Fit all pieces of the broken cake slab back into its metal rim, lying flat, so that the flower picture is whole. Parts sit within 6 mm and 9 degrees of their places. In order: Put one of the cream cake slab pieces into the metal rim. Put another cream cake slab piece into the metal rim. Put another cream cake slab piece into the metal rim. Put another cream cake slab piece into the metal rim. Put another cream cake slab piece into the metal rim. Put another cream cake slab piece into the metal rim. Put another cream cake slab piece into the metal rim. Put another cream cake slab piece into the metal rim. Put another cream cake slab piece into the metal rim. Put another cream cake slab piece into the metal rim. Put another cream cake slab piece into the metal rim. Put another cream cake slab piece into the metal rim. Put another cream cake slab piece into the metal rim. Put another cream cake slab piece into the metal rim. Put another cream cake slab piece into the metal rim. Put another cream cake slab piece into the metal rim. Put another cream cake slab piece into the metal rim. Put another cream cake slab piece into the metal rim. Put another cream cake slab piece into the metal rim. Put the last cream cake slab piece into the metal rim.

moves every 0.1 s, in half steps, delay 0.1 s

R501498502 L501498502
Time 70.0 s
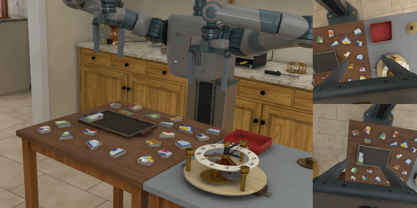C517 R452585682500600500579500439128e405529752 L550599617500600500579500439128e633543608

B498495505
B492484518
B486472532
R498498513 B484467537
B486472530
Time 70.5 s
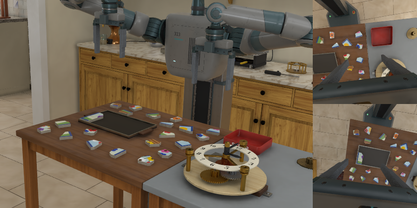C517 R453585683500600500584500445128e401529750 L556599625500600500584500445128e639543623

B493485515
hold
hold
hold
hold
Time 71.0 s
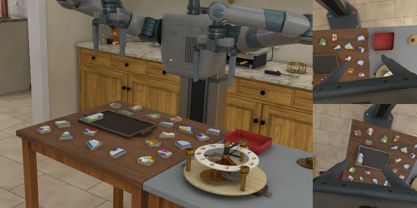C517 R453585683500600501585500447128e400529749 L557599628500600501585500447128e641544628

hold
hold
hold
hold
hold
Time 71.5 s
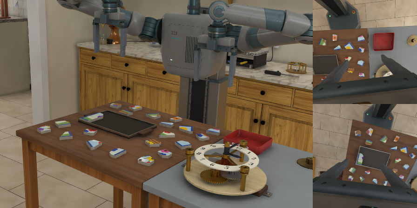C517 R453585684500600500585500447128e399529749 L557599629500600500585500447128e641543629

hold
hold
hold
hold
R483516493500506500500
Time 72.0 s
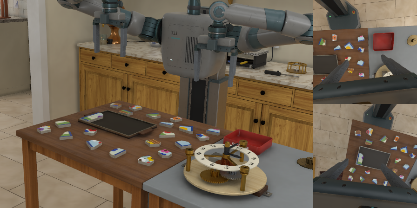C517 R453585684500600500585500447128e400529749 L557598629500600500585500447128e641543629

R463538481500512500500
R432574461500524500500
R406604445500532500484
R384624434500540500500e477578494
R374636428498542501474e481578490
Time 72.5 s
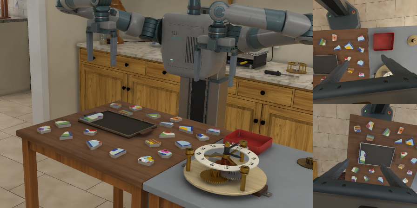C517 R441598677501600501576500435112e396538749 L557599629500600500585500447128e641543629

R368640425498544501500e486578482
R368642425498544501485e491580475
R372642427499544503500e498578467
R381644432497540504485
R406642445497532504500
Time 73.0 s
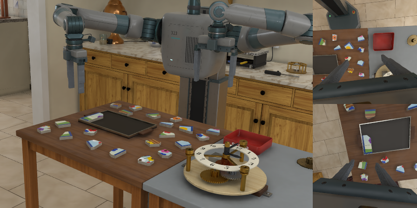C517 R416626662501600501554500416068e395553744 L557599629500600500585500447128e641544629

R433634463497522504495
R463614481
R483586493
R495552498
hold
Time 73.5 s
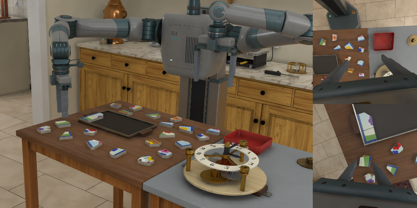C517 R407647657500600501546500411063e395565740 L557599629500600500585500447128e641544629

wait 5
R501498502
hold
R502496504
hold
hold
hold
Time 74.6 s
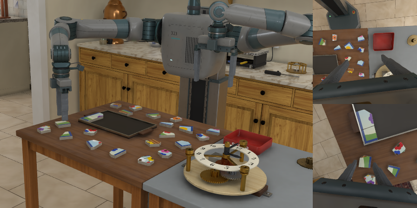C517 R407648657500600500546500411063e395565740 L557599629500600500585500447128e641544629

R501498502
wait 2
R501504502
R501510502
R500518500
R500524500
R500526500
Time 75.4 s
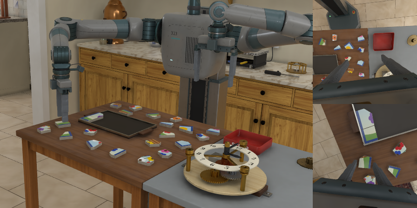C517 R408650657500600500546500411063e395567740 L557599629500600500585500447128e641544629

R501526502
R501520502
R501514502499502498500
hold
hold
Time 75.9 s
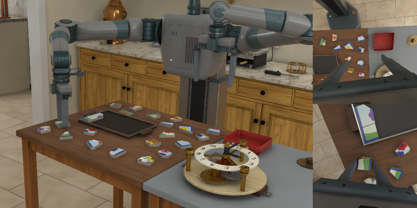C517 R408654657500600500545500411063e396569739 L557599629500600500585500447128e641544629

hold
hold
R499498503500500500483
hold
hold
hold
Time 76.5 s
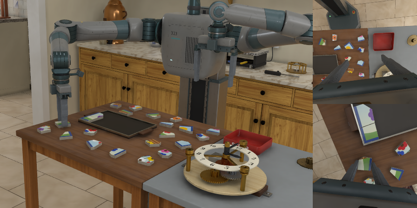C517 R407655657501600500545500411050e396569740 L557599629500600500585500447128e641544629

hold
R501498502498500501495
hold
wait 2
R501486502
R502474504
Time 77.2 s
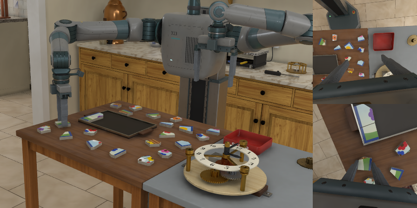C517 R408654657500600500545499411050e395569740 L557599629500600500585500447128e641544629

R506458503500504500500
R514450504500510500500e503468496
R537456506500532500500e503474494
R562470510502558499500e506474490
R589484514502584499500e508484485
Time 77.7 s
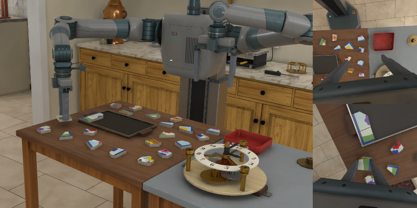C517 R412647657500600499533499406050e395564740 L557598629500600500585500447128e641544629

R608494516502602499500
R618496517500612500500
R620502518500614500500
R614506519500608500500
R601508517499598498500
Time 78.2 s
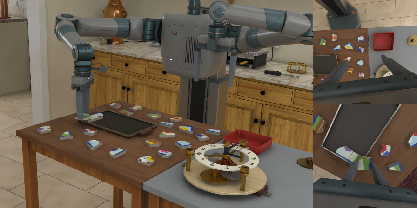C517 R433647660499600500464500407050e398562736 L557599629500600500585500447128e641543629

R574510513501572497500
R548508509499546498500
hold
R509500504499510498500
hold
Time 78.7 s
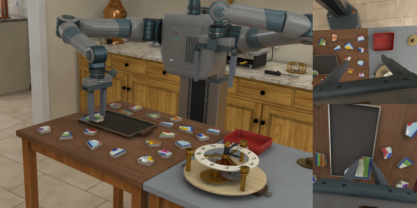C517 R443648662500600500436500423050e399563733 L557599629500600500585500447128e641543629

hold
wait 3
R500500500
R500504500501502502500
R500506500
R498508501
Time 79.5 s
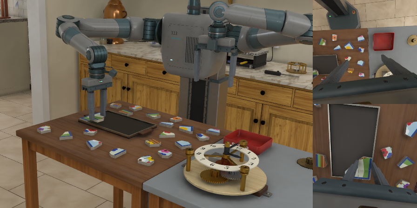C517 R443649662500600500435500424050e399563732 L557599629500600500585500447128e641543629

R499508503
R499508503
R500508504
R499508503
R499508503
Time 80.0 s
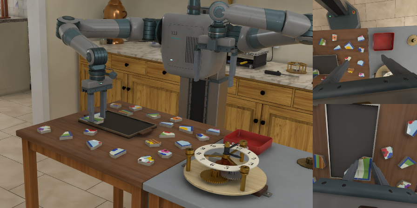C517 R443651661500600500434500424050e399564732 L557599629500600500585500447128e641543629

R498508501
R498506501
hold
hold
hold
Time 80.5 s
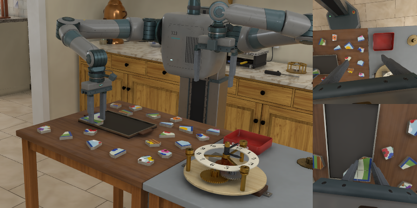C517 R443652661500600500434500424050e399565732 L557599629500600500585500447128e641543629

hold
R499498503500500500510
R499498503500500500505
hold
hold
R499494503e500494500
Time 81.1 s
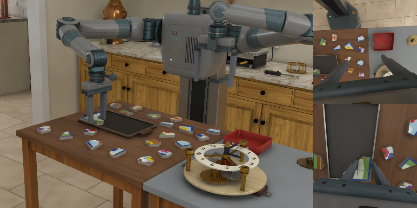C517 R442652661500600500434500424055e399565732 L557599629500600500585500447128e641543629

R499484503e499486503
R486470496497504499500
R463458486500512500500
R430456469500520500500
R395464455500530500500
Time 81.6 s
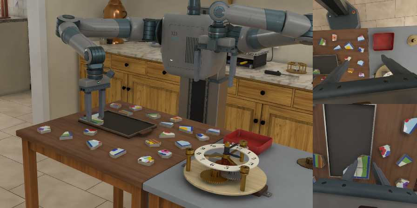C517 R438647659500600500431500428055e399562733 L557599629500600500585500447128e641544629

R375478446500536500503
R361488442500540500500
R356496440498540501500
R355502438498542501500
R360508440498540501504
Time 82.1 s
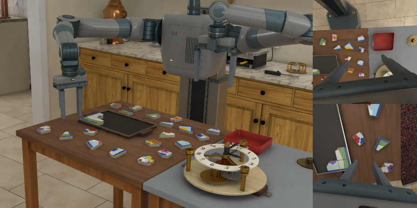C517 R412645648501600500415501447058e400563731 L557599629500600500585500447128e641544629

R369514444499536503500
R395518455499530503500
R428516470499520503500
R459510483
hold
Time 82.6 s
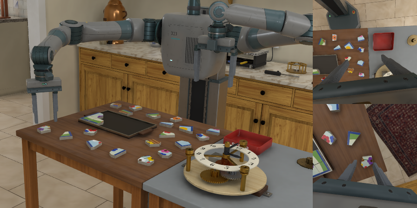C517 R393648639501600501407501464062e405568723 L557599629500600500585500447128e641544629

R495502498
hold
R501500502498502501500
hold
hold
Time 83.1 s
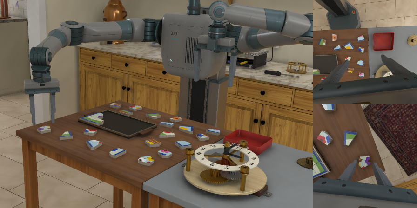C517 R392648639500600500406500465062e406568723 L557599629500600500585500447128e641544629

hold
hold
R501502502
R501508502
R501516502
R501524502
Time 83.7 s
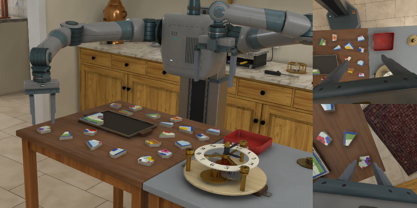C517 R393649639500600500406500465062e406569722 L557599629500600500585500447128e641544629

R499526503
R499526503
R500520504
R502512504
hold
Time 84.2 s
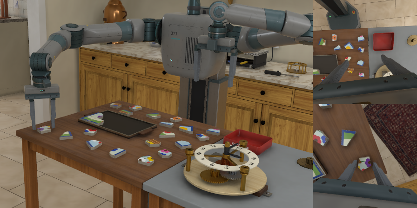C517 R393654639500600500406500465062e406572722 L557599629500600500585500447128e641544629

R501500502
hold
R499498503500500500483
hold
hold
hold
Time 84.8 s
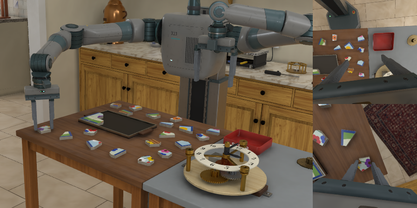C517 R392654639500600500406500465050e406572722 L557599629500600500585500447128e641544629

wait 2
R501488502
R502476504e503486494
R505458504500502500500e501474497
R515450510500508500500
R538458525500526500500
R566470540500544500500
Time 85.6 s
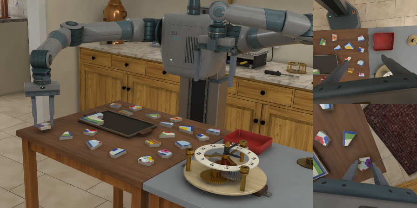C517 R393649639500600500405500467050e405567724 L557599629500600500585500447128e641543629

R595484556500564500500
R615490568500578500500
R627494574501586497500
R631498578501588497500
R632498580501590497500e487478527
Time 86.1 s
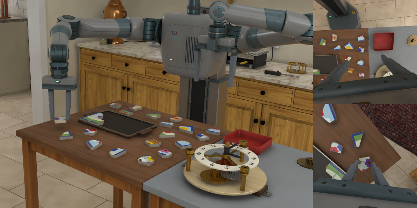C517 R412646650499600499401499512050e399562734 L557599629500600500585500447128e641543629

R632500580501590497500
R634500579501590497500
R631502578501590497500
R624506573501584497500
R609510565502574499500
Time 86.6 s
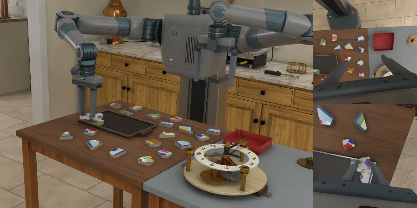C517 R437646665500600499425500566050e397558737 L557599629500600500585500447128e641543629

R581510548502554499500
R551508532502534499500
R524504517
R511502508
hold
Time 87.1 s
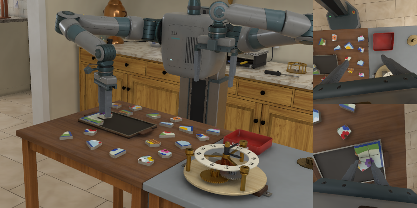C517 R450648672500600500448500585050e398559736 L557599629500600500585500447128e641543629

R501500502500502500500
hold
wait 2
R499500503
R501502502
R501506502
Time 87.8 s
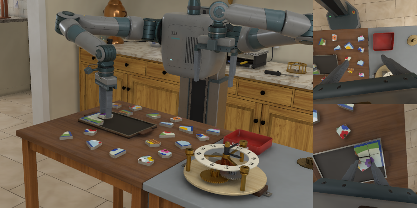C517 R450649672500600500449500586050e398559735 L557599629500600500585500447128e641543629

R499510503
R499512503
R496512502
R496508502
hold
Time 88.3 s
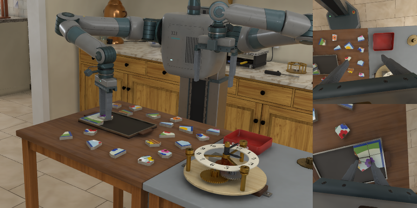C517 R450651672500600500449500586050e398561735 L557599629500600500585500447128e641543629

hold
hold
hold
R499498503500500500510
R499498503500500500503e503494496
R499488503 L492498511
